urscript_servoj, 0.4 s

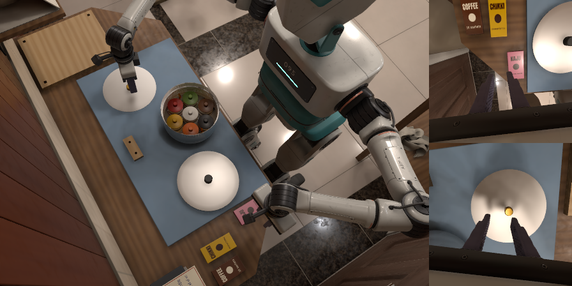R joints 97 59 -103 87 -86 84 -134, 500 -373 73, 0 0 -100, -31 -95 0, 46. L joints 127 57 -124 111 -73 82 -134, 420 290 153, 0 0 -100, 0 -100 0, 28. Torso joints 341. Base. Camera 711 334 1259, -26 -27 -93, -82 57 6
servoj([1.6938, 1.0214, -1.7895, 1.5163, -1.4946, 1.4617, -2.3447]) # right
rq_move(164) # right
servoj([2.2158, 1.0017, -2.1582, 1.9344, -1.2678, 1.4366, -2.3318]) # left
rq_move(199) # left
set_torso([0.341])
set_base([0.000, 0.000, 0.0000])

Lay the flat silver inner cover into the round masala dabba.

servoj([1.6419, 1.0174, -1.7954, 1.4314, -1.5073, 1.4168, -2.5596]) # right
